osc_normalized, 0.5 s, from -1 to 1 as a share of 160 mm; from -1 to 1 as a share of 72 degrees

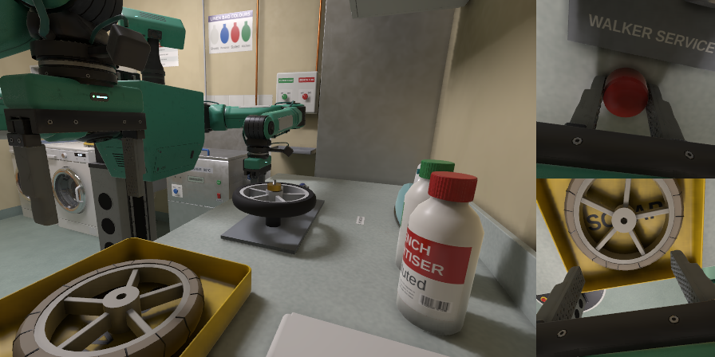R 445 -551 159, 1 0 -100, -7 -100 0, 89. L 445 -28 16, 0 1 -100, -2 -100 -1, 42. Base. Camera 710 -753 248, -30 93 -22, 95 31 2

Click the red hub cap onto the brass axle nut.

[0.000, 0.000, 0.000, 0.000, 0.000, 0.000, -0.63, -0.004, 0.001, 0.288, 0.000, 0.000, 0.000, 0.42, 0.000, 0.000, 0.000]
